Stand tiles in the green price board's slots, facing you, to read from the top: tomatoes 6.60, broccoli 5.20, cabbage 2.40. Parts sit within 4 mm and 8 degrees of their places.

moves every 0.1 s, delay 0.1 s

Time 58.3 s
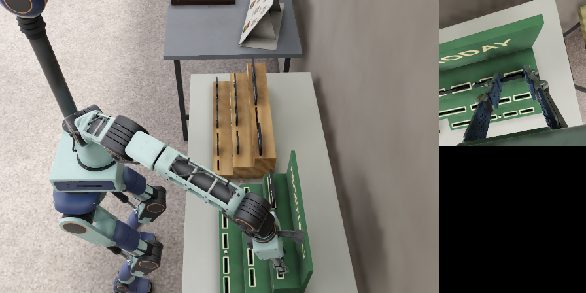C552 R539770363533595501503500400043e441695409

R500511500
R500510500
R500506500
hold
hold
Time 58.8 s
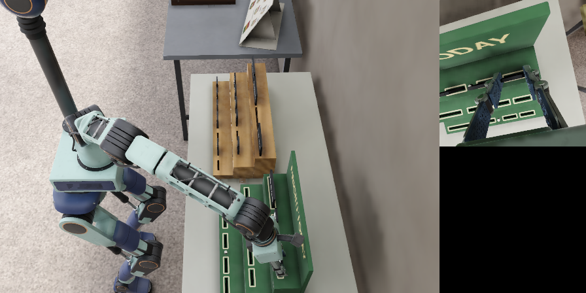C552 R539775363533594501503500400043e441697407

R500500500500500500510
R500500500500500500507
hold
R500500500
R500496500
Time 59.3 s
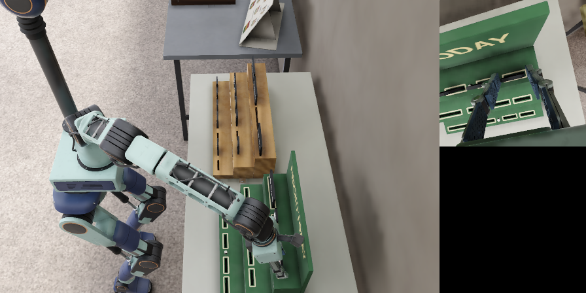C552 R539775363533594501503500400053e441697407

R500488500
R500476502
R500463505500499500500
R499459515500497501500
R500460528500494500500
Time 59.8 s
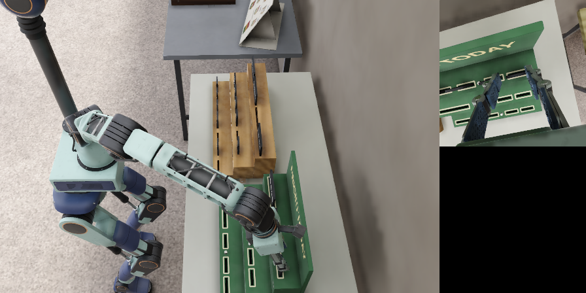C552 R538763365533594501504500400050e441694409

R500469540500492500500
R498481548500491500497
R498493552501490500496
R498499554501489500500
R498503552500489500500
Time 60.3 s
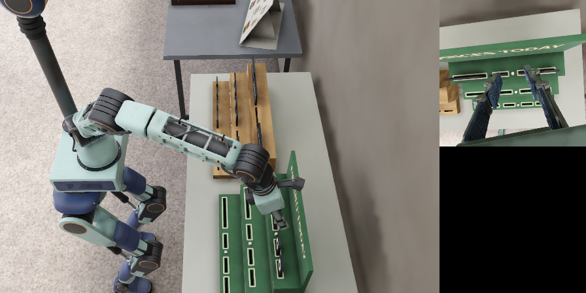C552 R538751389532594507520500402046e435682419

R498505553501488500500e491487512
R498505554501488500500e493490510
R498505553500489500500e495491511
R498505554501488500496e497492512
R498504553501488500500e500493512
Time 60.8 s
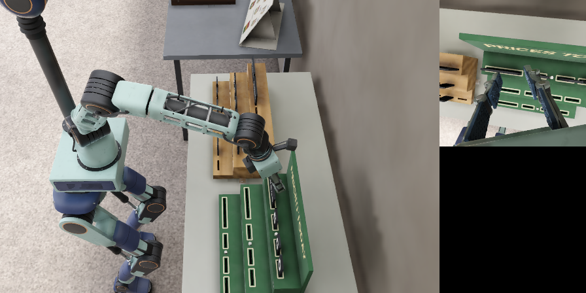C552 R537754419531594513541500409046e431675427

R498504553501488500496e501495512
R498504554500488500500e502496511
R498505553500488500500
R498505553501488500500
R498505553501488500500
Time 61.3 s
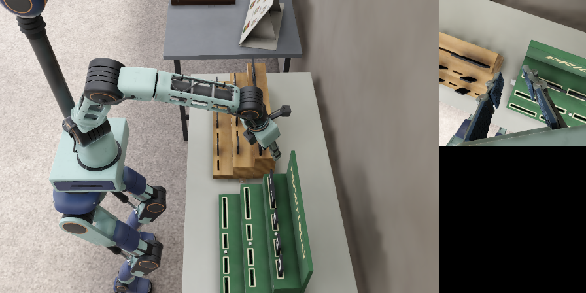C552 R536756448527594521560500420040e431672433

R498504554501488500500
R498504554501488500496
R498505554501488500500
R498505554500488500495
R498504554500488500500
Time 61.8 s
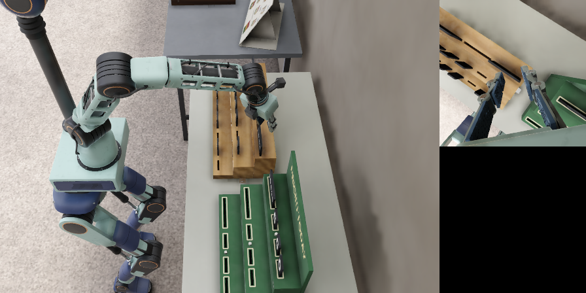C552 R535759477521594527577501436035e436672439

R498504554501488499500
R499505552501488499500
R498504553501488500500e520511511
R498505553501488500497e521512513
R498504552501489499496e521512516
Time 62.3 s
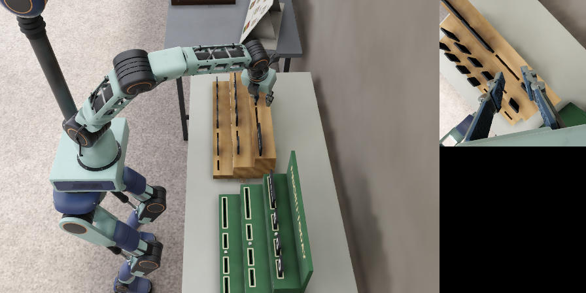C552 R534761507515594532589501455034e446676446

R498504554500489499500
R498504554500489500500
R498505553501489500500
R498505553501488499500
R498505553501489499497
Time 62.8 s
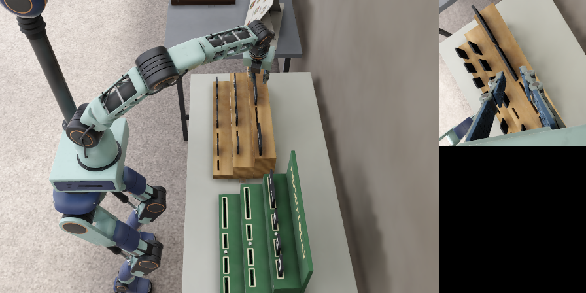C552 R533764537508594534597501476031e457684458

R498505553501490500496
R498506553501489500500
R498508551501489499500
R498510547501491499500
R499512536501494499500
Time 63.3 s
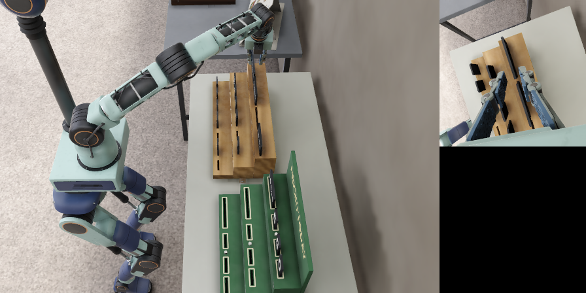C552 R532767565500593536600501496027e467696478

R500513522500496499500
R500509510
hold
R500501500501500500500
hold
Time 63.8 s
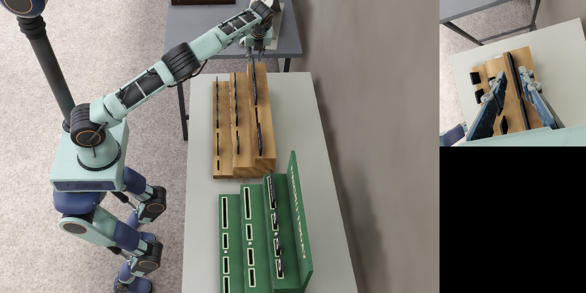C552 R532772574499593536600500502027e470704487

hold
R499507501
R499515502500500500494
R500520502
R500521501500500500492
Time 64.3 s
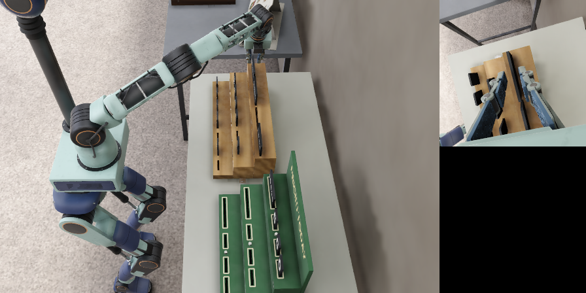C552 R532776574499593536600500502023e470704487

R500519500
R500515500500500500482
R500509500
R500504500
hold
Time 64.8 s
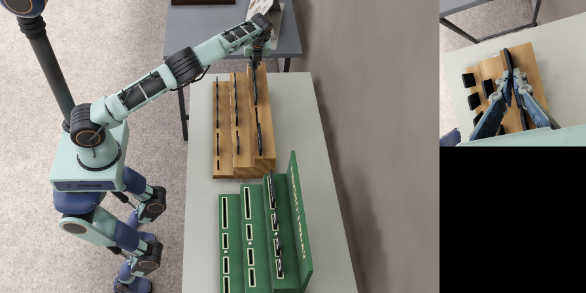C552 R531784574499593536600501502005e472707487

hold
R500493500
R500483500
R500467500
R500456499e494490501
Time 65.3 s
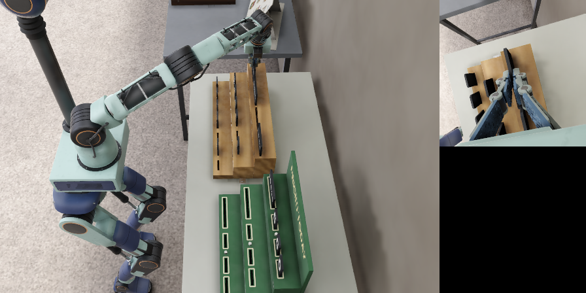C552 R531779574499593536600501502004e471706487

R500449496e493489501
R500449491500500500500e492488500
R498454481
R497459468
R497473456
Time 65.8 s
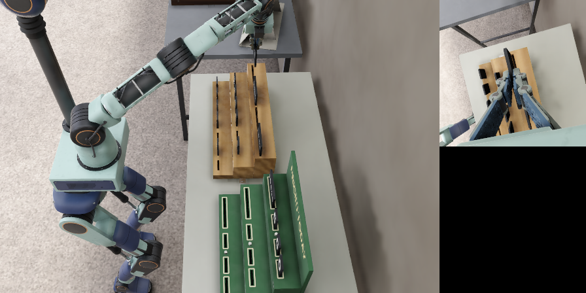C552 R531753568500593536600500502004e467699486

R496488450
R496501448
R496508446
R496511447
R496512447
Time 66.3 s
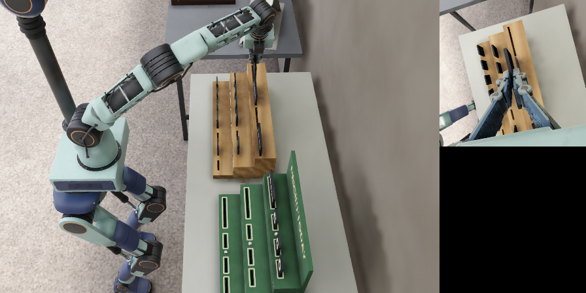C552 R529750540500593537600500501004e460686464

R496511447e486492465
R496511447e486494467
R496512446e485495469
R496511448e485497473
R496511447e485498474
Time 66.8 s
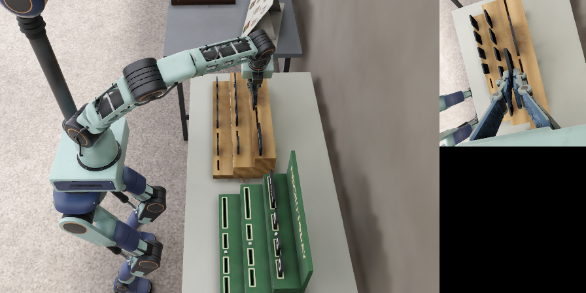C552 R527756511500593537600500502004e452681445

R496512447e486499474
R496512448e487500476
R496512448e487501477
R496511448499500500500e488502478
R496512446
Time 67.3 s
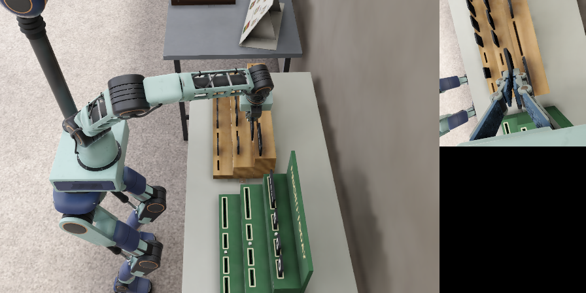C552 R524763482499593537600500502004e444681431

R496511447
R496511448
R496511448
R496512447
R496513447
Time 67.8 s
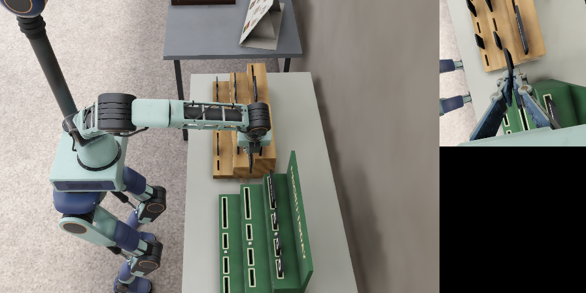C552 R522769453499593537600500502004e438684419

R497514448
R497515452
R497517458
R498516471e499513487
R499513485499500500500e500509491
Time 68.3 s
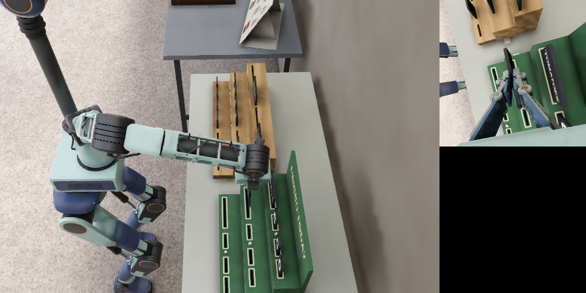C552 R520777427499593537600500502004e435690409

R499507495
hold
hold
hold
R500506501
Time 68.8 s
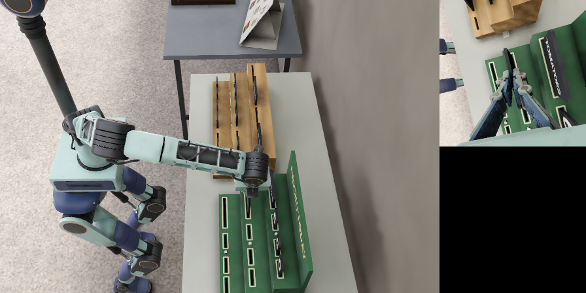C552 R520780425499593536600500502004e435693406

R500511502
R501513502
R501512501
R500513500
R500512499
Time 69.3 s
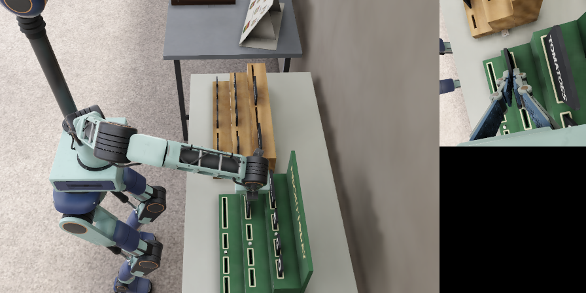C552 R520786426499593536600500502004e436695406

R500511500
R500510500
hold
hold
R500501500
hold
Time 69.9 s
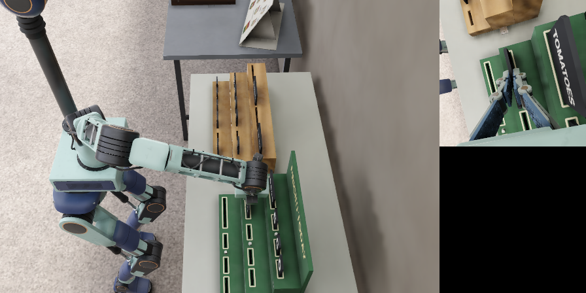C552 R520790426499593536600500502004e437696405

R500501500500500500514
hold
hold
hold
hold
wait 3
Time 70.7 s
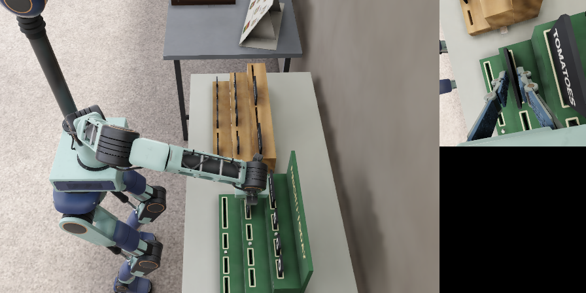C552 R520791426499593536600500502020e437697405

R500498500
R500492500
R500483501
R499471505500502500500
R497464513500504500503
